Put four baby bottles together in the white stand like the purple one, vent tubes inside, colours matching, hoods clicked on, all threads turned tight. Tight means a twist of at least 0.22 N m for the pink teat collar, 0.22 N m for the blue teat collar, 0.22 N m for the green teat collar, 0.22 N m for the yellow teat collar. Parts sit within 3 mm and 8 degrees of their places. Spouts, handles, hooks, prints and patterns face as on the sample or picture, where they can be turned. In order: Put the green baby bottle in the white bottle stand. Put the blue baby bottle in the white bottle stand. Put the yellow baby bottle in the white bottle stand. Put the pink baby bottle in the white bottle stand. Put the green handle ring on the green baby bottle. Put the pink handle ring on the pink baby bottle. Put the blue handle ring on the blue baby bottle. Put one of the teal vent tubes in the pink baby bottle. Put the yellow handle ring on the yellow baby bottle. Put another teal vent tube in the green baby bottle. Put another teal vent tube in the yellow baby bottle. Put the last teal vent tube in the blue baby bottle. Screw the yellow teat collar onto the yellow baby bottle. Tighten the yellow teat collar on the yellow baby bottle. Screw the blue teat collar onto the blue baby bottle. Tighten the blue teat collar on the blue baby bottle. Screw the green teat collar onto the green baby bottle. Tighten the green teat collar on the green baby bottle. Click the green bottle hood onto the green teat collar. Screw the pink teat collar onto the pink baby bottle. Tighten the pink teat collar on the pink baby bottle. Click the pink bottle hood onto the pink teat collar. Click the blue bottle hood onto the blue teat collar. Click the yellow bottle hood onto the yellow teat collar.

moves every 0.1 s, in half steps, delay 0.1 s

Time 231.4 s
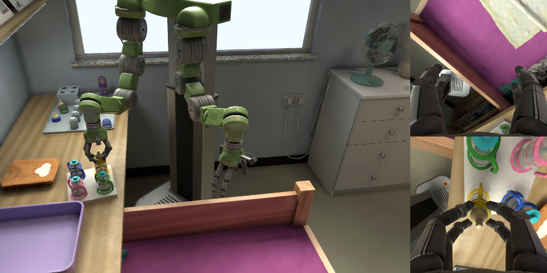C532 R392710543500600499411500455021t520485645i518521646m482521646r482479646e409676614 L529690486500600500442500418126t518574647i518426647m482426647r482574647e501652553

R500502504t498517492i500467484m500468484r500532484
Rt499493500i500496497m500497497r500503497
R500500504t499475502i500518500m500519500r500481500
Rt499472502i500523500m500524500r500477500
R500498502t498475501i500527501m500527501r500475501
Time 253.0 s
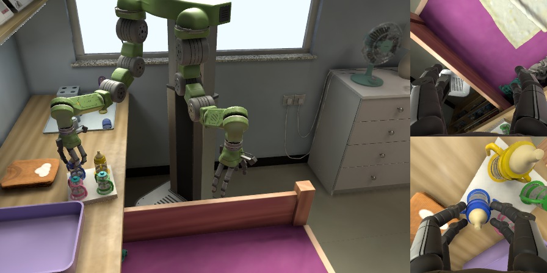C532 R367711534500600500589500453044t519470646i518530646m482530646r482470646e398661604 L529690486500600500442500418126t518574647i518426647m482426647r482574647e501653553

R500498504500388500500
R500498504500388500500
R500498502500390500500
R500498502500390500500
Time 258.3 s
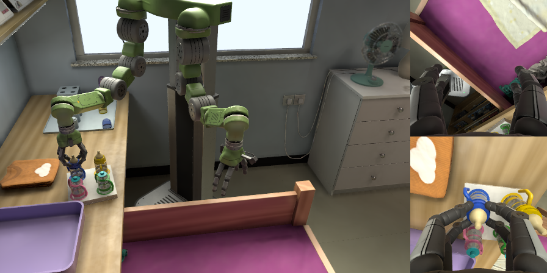C532 R368710534500600499587500549019t520484644i518519645m482521646r482478646e398659604 L529690486500600499442499418126t518574647i518426647m482426647r482574647e501653553

R502532504502614498500
R500532506502614498500
R500532506502612500500
R500532506502614500500
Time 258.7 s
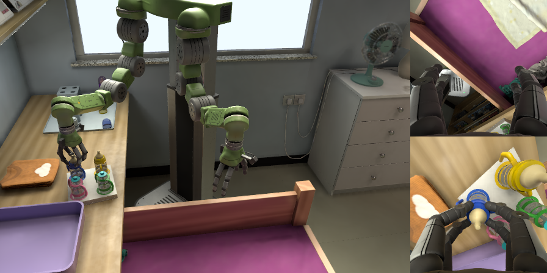C532 R368710534500600499591500459019t520484644i518519645m482521646r482477646e398661604 L529690486500600500442499418126t518574647i518426647m482426647r482574647e501653553

R500532506502614498500
R499532508502612498500
R499532508502612498500
R499532508502614498500
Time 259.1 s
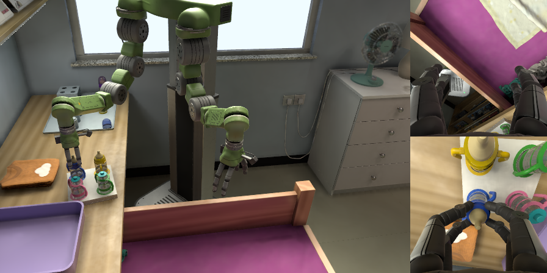C532 R368710534499600499533499406019t520484644i518519645m482521646r482478646e398664603 L529690486500600500442499418126t518574647i518426647m482426647r482574647e501653553

R499532508502614498500
R501532510500612498500
R501532510500606496500
R501532508502584496500
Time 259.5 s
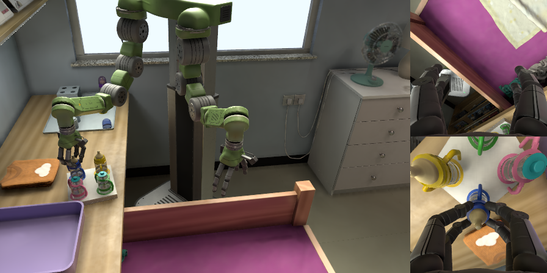C532 R368710534499600499454498411019t520484644i518519645m482521646r482478646e398666603 L529690486500600500442499418126t518574647i518426647m482426647r482574647e501653553

R503532508502558496500
R505532508502532498500
R503530510
R502518506
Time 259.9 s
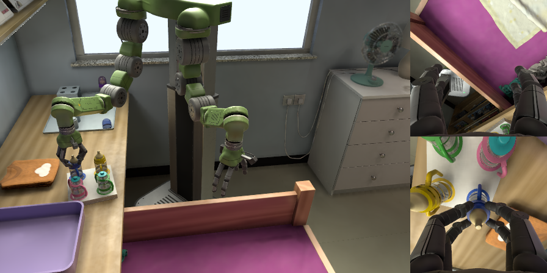C532 R367711534498600499421498439019t520484644i518519645m482521646r482478646e398667603 L529690486500600500442499418126t518574647i518426647m482426647r482574647e501653553

R500504504
R502502504
R502502504
hold
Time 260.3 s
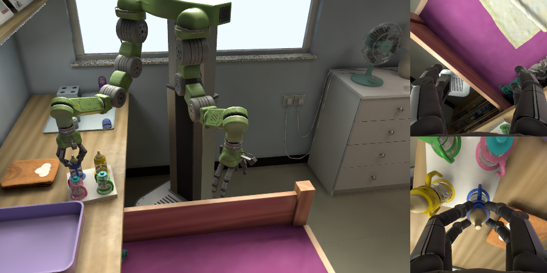C532 R367710534499600500420499440019t520484644i518519645m482521646r482478646e398666602 L529690485500600500442500418126t518574647i518426647m482426647r482574647e501653553

hold
hold
Rt498524487i500461476m500458475r500543475
R502504504500500498500t499513493i500473486m500470485r500531485
Rt499491501i500500499m500498498r500504498
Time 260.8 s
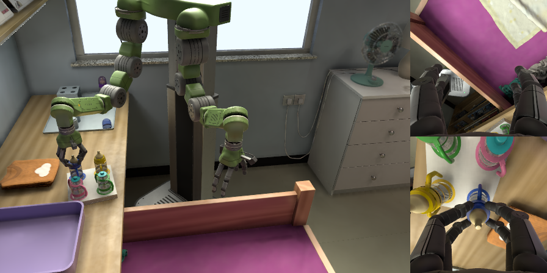C532 R367710534499600500420499441019t520484644i518519645m482521646r482478646e398667603 L529690486500600500442500418126t518574647i518426647m482426647r482574647e501653553

Rt499475503i500521502m500519501r500483501
R502502504t499472503i500526502m500524501r500479501
R500498504t499477502i500528501m500526501r500476501
R498488504t499492500i500512500m500512500r500489500
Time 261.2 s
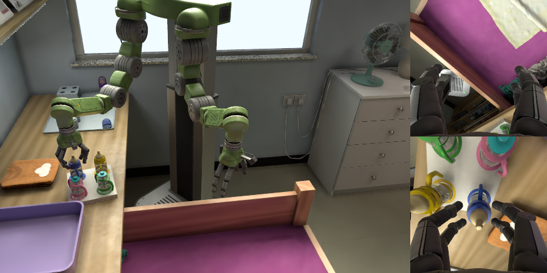C532 R368711534500600500420500441061t519460647i518537647m482537647r482463647e398667603 L529690486500600500442500418126t518574647i518426647m482426647r482574647e501653553

R495476508498498500500t499499500i500502500m500503500r500497500
R489460519500492500500t500502500i500498500m500498500r500501500
R479452537500484500500i500498500
R461464559500476500500t500501500
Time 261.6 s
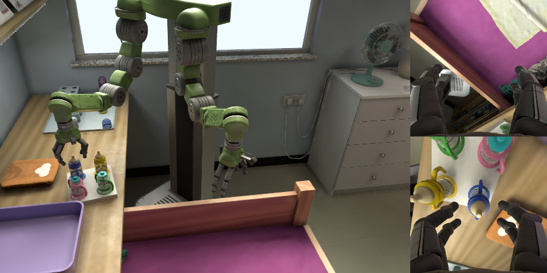C532 R366706536500600500421500439071t518456647i518544647m482544647r482456647e397665603 L529690485500600500442500418126t518574647i518426647m482426647r482574647e501653553

R448482580500468500500
R439496594502464500500
R436504597502462500500
R438508598502460500500
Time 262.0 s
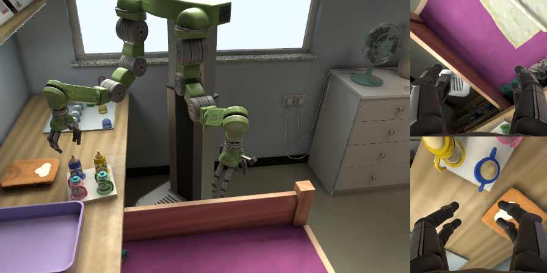C532 R354701553500600499439499421070t519457647i518543647m482543647r482457647e395665613 L529690486500600500442500418126t518574647i518426647m482426647r482574647e501653553

R439510596502460500500
R439508596502460500500
R436508597502460500500
R438508598502460500500
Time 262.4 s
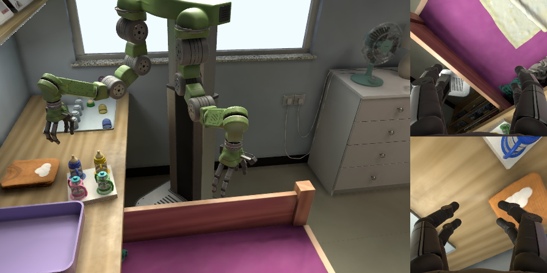C532 R341703573500600499465499406070t518457647i518543647m482543647r482457647e394665623 L529690486500600500442500418126t518574647i518426647m482426647r482574647e501653553

R438508598502460500500
R440508600500460500500
R444508600500462500500
R448508602502460502500
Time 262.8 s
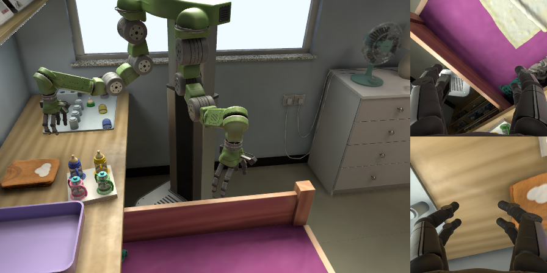C532 R328705594501600499493499400070t518457647i518543647m482543647r482457647e391664631 L529690486500600500442500418126t518574647i518426647m482426647r482574647e501653553

R452508603502460502500
R458506605502460502500
R466506608502460500500
R472506610500460500500
